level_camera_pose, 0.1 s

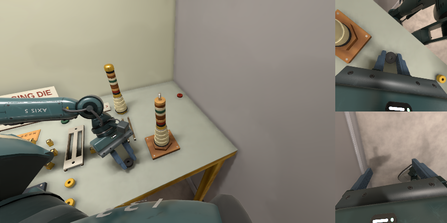R 325 956 -276, -3 98 -19, -83 -13 -54, 110. L -131 422 224, 39 86 -32, -63 0 -77, 29. Base. Head 21 42. Camera 1276, 0 67 74, 100 0 0
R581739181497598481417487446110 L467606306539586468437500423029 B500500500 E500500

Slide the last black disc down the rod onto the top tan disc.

L468595307539586469438500422020 E500499
